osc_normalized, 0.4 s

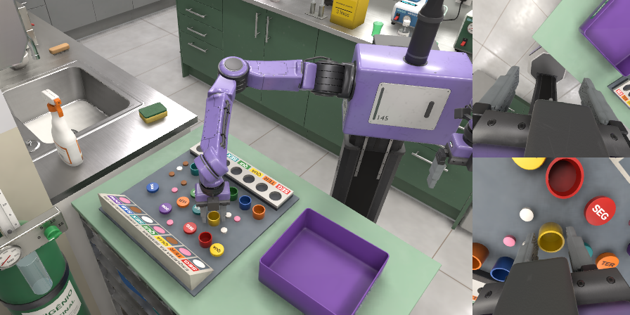R 453 -528 924, -1 0 -100, 27 -96 0, 45. L 487 44 1206, 0 0 -100, 0 -100 0, 94. Base. Camera 1191 -340 1845, -73 -12 -67, -17 98 1

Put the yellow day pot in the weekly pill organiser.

[0.000, 0.000, 0.011, -0.001, 0.000, 0.001, 0.31, 0.000, 0.000, 0.000, 0.000, 0.000, 0.000, -1.00, 0.000, 0.000, 0.000]
